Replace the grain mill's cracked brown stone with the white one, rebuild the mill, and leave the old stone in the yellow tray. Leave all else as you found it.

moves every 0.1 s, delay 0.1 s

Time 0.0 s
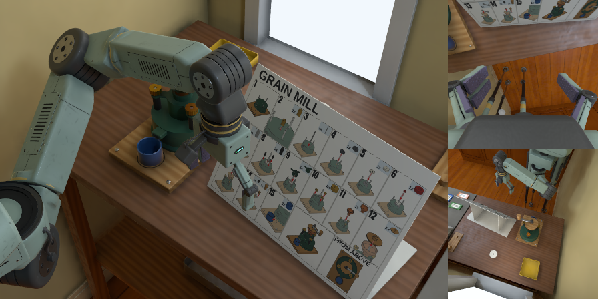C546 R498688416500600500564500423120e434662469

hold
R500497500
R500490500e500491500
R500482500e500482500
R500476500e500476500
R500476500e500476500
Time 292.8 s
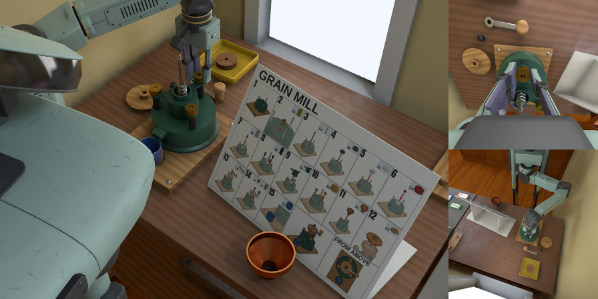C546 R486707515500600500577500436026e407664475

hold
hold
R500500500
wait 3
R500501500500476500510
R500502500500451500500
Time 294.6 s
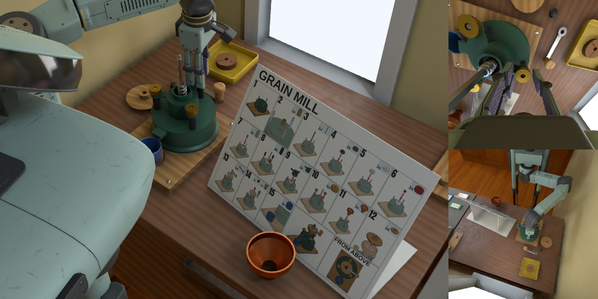C546 R486708515500600500529500596036e407655472

R500500500500437500500
R500500500500437500500e499501500
R500500500500435500500
R500501500500435500500e499504501
R499500500500437501500e500502501
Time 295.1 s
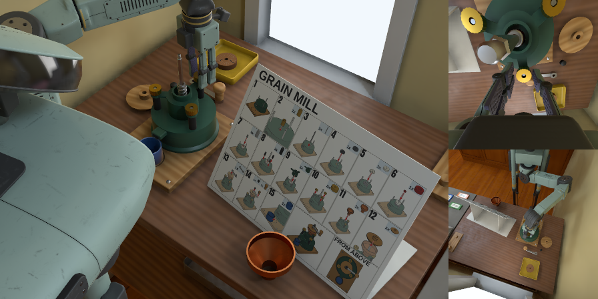C546 R486708515500600500426501567036e407654471

R500500500500437500500
R500500500500437500500e500500500
R500500500500436500500
R500501500500435500500e500505502
R500500500500436501500e501501501
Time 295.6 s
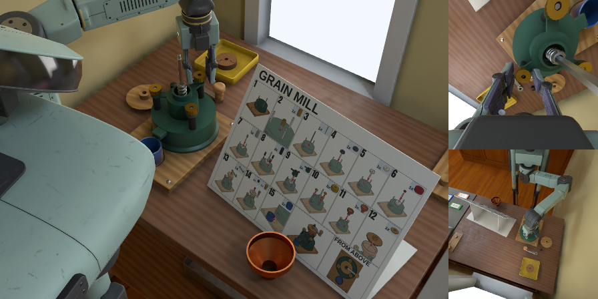C546 R486708515500600500407500464036e407654471

R501500500500436500500e501499500
R500500500500444500481e500502501
R499500500500487500500
R500501500500532500500
R500500500500558500500
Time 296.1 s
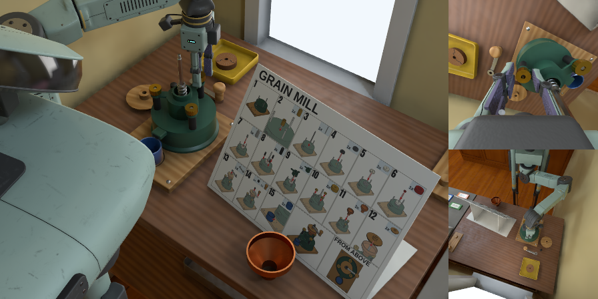C546 R486708515500600500468500405032e406656472

R501500500500564500500e500517506
R501500500500563500500
R501500500500564500500
R501500500500564500500
R501500500500563499500e500506502
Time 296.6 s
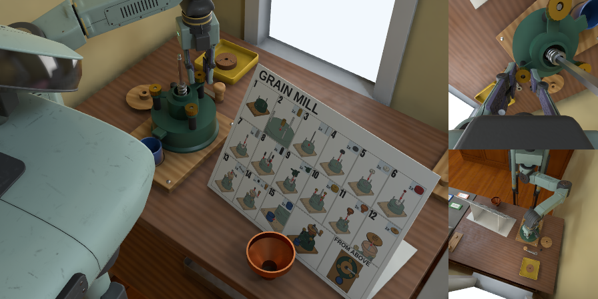C546 R486708515500600500401500483026e406663474

R501500500500563499500e500500500
R501500500500564500500
R501500500500565500500e500501500
R501500500499565500500e500497499
R501500500499564500500
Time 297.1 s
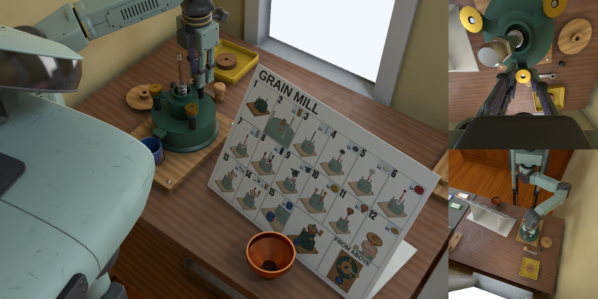C546 R486708515500600500442500581025e407665475

R501500500500564500500
R501500500499564499500e499498499
R500500500499562500500
R500500500500564500500
R500500500500564500500e500499500
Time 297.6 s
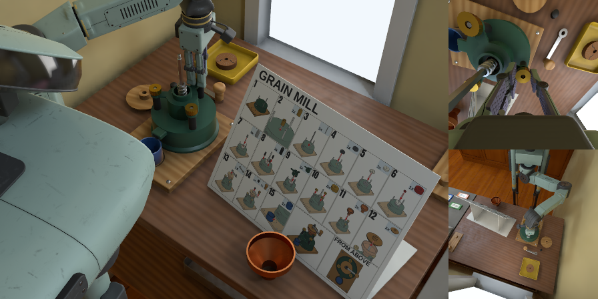C546 R486708515500600500547500588025e406664475

R501500500500563500500e500496499
R500500500500565500500
R500500500500564500500e501502501
R500500500500563500500e500496499
R500500500500564500500
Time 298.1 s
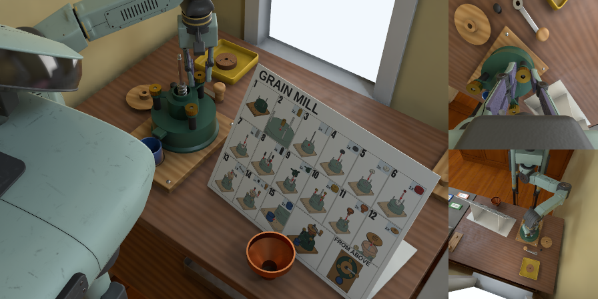C546 R486708515500600500600500496025e406665475

R500500500500560500500
R500500500500540500500
hold
hold
R500500500500500500500
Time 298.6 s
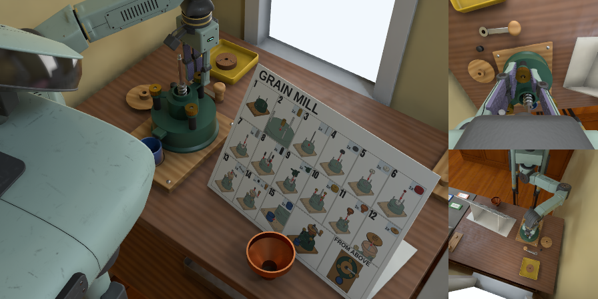C546 R486708515500600500567500426025e407667476

R500500500500496500510
R500500500500475500500
R500500501500452500500
R500500500500440500500
R500500500500437500500e500484495
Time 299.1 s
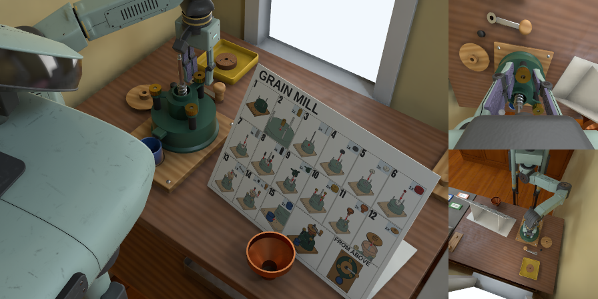C546 R486708515500600500592500462035e406665475

R500499500500437500500
R500499500500436500500
R500500500500436500500
R500500500500436500500
R500500500500437500500
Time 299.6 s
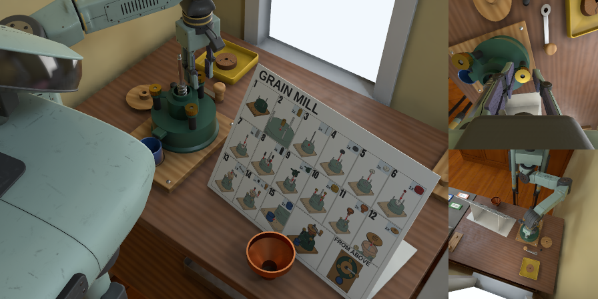C546 R486708515500600500575500566035e407657473

R500499500500437500500e500497499
R500500500500436500500
R500500500500436500500e498504501
R499500500500435500500
R500500500500437500500e499499499
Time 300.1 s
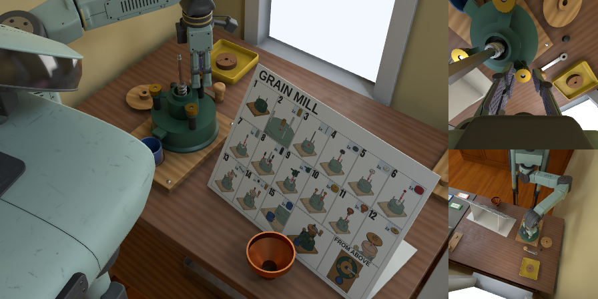C546 R486708515500600500474500597035e407654472

R500500500500436500500e500501500
R501500500500437500500
R500500500500436500500e499503501
R499499500500437501500
R500500500500437500500e499505502
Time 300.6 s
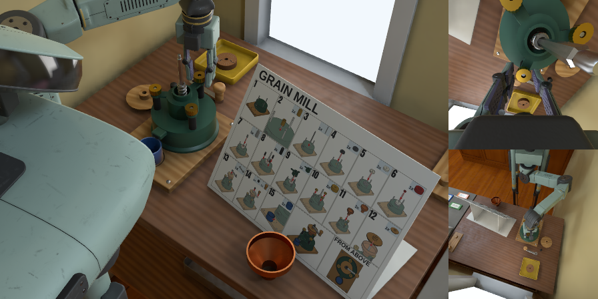C546 R486708515500600500402501518035e407654471

R500500501500437500500e500502501
R500500500500435500500e500499499
R499500500500437501500e501500500
R500500500500436501500
R501500500500446500482
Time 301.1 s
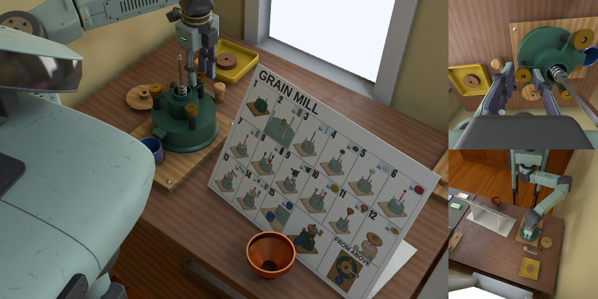C546 R486708515500600500441500419035e407654471

R500500500500487500500e500499500
R500500499500532500500
R500501500500557500500
R500500501500563499500
R500500501500564499500
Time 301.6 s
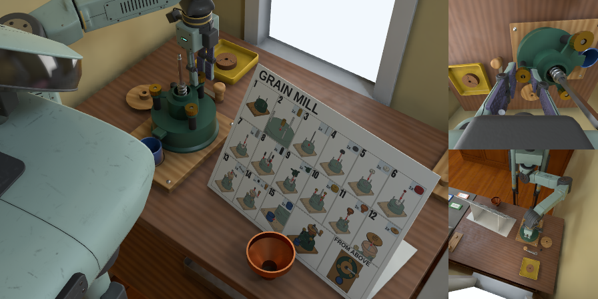C546 R486708515500600500427500432026e407656472

R501500501500565499500
R501500501500564500500
R501500501500565500500
R501500501500563499500
R501500501500565499500e500504501
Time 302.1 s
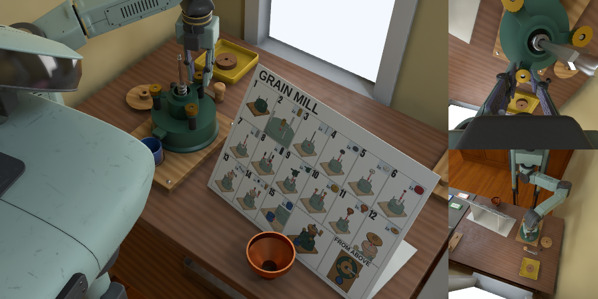C546 R485708515499600500407500537026e407663474

R501500501500565499500
R501500500500564499500
R501500500500563499500e500503501
R501500500500563499500e499494498
R501500500500565499500
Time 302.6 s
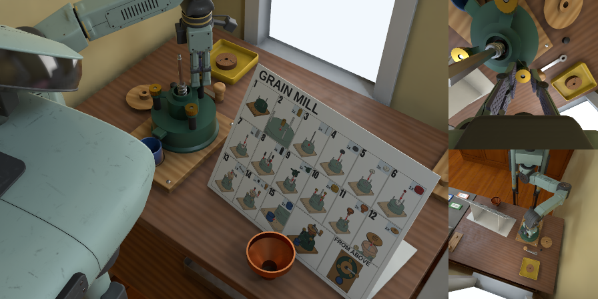C546 R485708515500600500493500600025e407665475

R501500500500564500500e501502501
R501500500500564500500e500497499
R501500500499563500500
R501500500499564500500
R500500500500565500500e500499500
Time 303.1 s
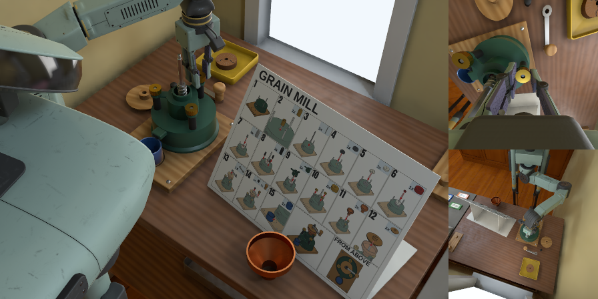C546 R486708515500600500587500550025e407664475

R500500500500564500500e499494498
R500500500500563500500
R500500500500564500500
R500500500500559500500
R500500500500538500500
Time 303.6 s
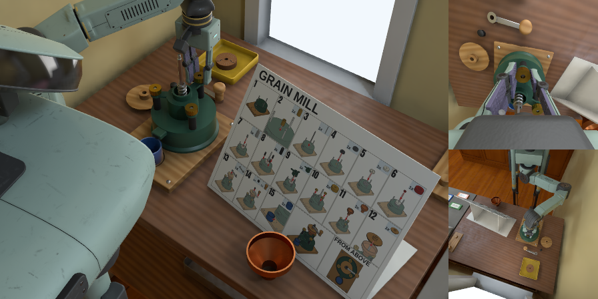C546 R486708515500600500583500444025e407666475

R500500500500516500500
hold
hold
R500500501500475500510
R500500501500450500500
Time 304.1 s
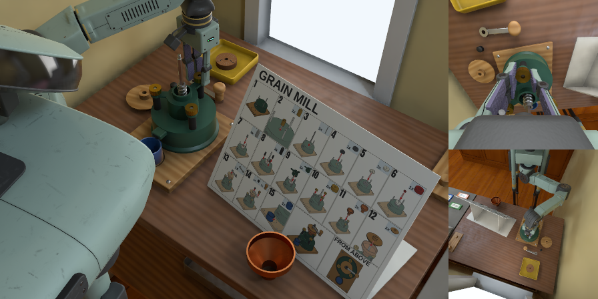C546 R486708515500600500568500427025e407668476

R500500501500437500500
R500500500500436500500
R499500499500437500500
R500499500500436500500
R500500500500436500500
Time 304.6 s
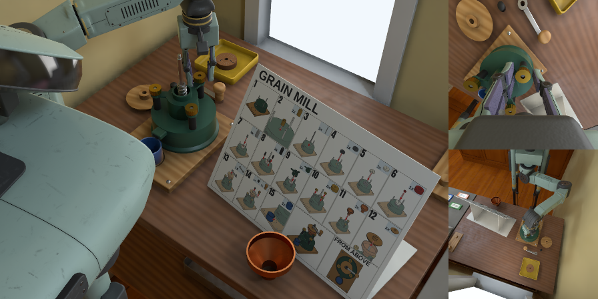C546 R486708515500600500596500527036e407663474

R500500500500437500500
R500500499500437500500
R500499500500437499500
R500500500500435500500e500492497
R499500500500437500500e500495498
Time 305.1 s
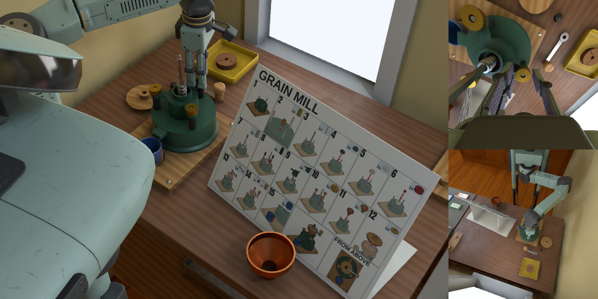C546 R486708515500600500518500598036e407655472

R500500500500436500500e500499500
R500499500500436500500e499502500
R500499500500437500500
R500500500500436500500e500501500
R500500500500437501500e500500500
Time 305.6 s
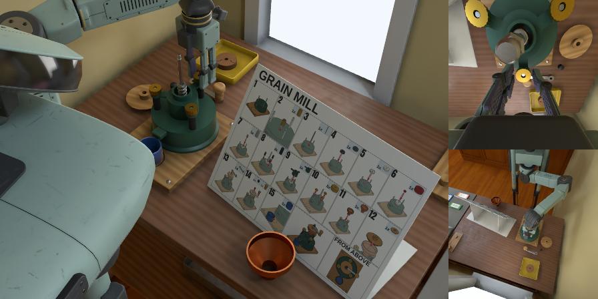C546 R486708515500600500420500560036e407654471

R500501500500435500500e500503502
R500500500500436500500e500500500
R500500500500435500500e500500500
R500500500500435500500e500502501
R500499500500436500500
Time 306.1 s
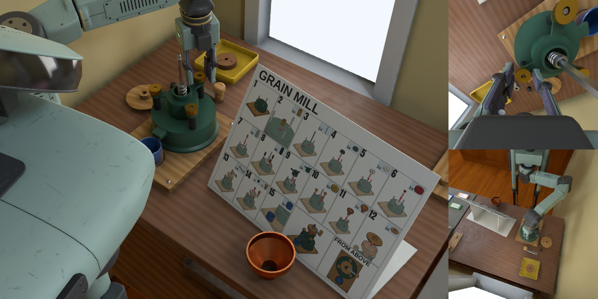C546 R486708515500600500412500453036e407655471

R500500500500437500500e500501500
R500500500500445500481e501502501
R500500500500486500500
R500500500500531500500
R500500500500558500500
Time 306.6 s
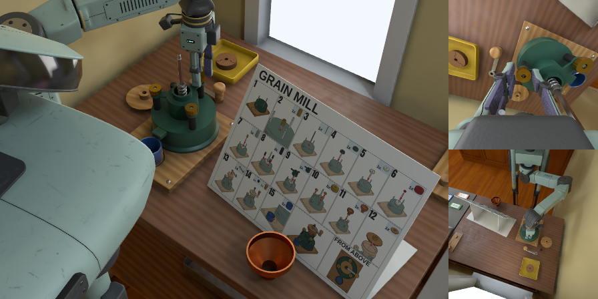C546 R486708515500600500461500408029e406655472

R500501501500564500500
R500501501500565500500e501519507
R500501501500565500500
R500501501500564500500
R500501501500564500500e501508503
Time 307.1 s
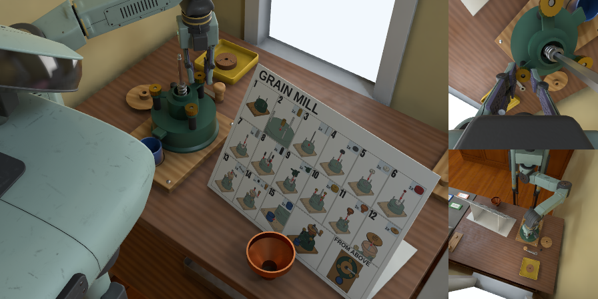C546 R486708515500600500400500494026e406663474

R501501501500564500500e500497499
R501501501500565500500
R500501501500563500500
R500501501500563500500e500500500
R500501500500564500500
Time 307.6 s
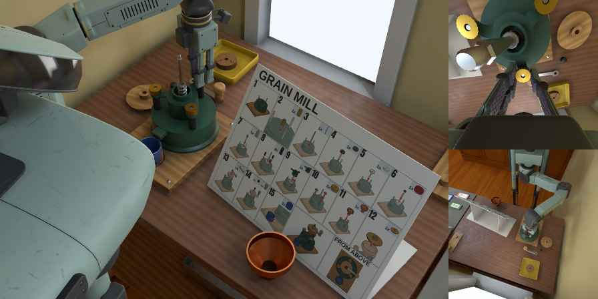C546 R485708515500600500450500587026e407665475

R501501500500565500500
R501501500500565500500e499498499
R500501500500564500500e500493498
R500501500500563500500
R500501500499563500500e500504501
